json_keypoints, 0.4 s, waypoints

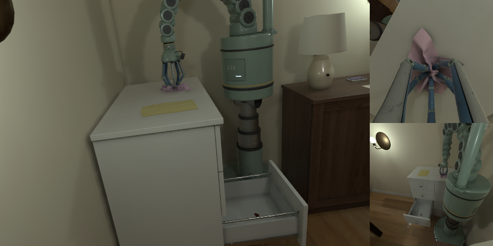R 424 -182 617, 0 0 -100, 52 -86 0, 6, tips 0 -8 189, 9 -3 189, 5 7 189, -6 8 189, -9 -3 188. Camera 1360 754 910, -68 -65 -35, -65 75 -12
{"arm": {"points": [423.8, -182.6, 737.1, 417.5, -171.3, 617.1, 430.8, -193.2, 617.1], "thumb": [0.0, -8.5, 188.9], "index": [9.4, -3.0, 188.6], "middle": [5.4, 7.4, 188.8], "ring": [-5.6, 7.6, 188.6], "little": [-9.0, -2.9, 188.4]}}

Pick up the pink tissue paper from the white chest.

{"arm": {"points": [424.4, -179.9, 739.1, 417.0, -166.6, 619.0, 433.7, -194.2, 619.2], "thumb": [0.0, 7.4, 181.9], "index": [-13.6, 3.9, 177.5], "middle": [-8.7, -12.6, 177.7], "ring": [8.4, -12.3, 177.6], "little": [14.0, 4.1, 177.4]}}
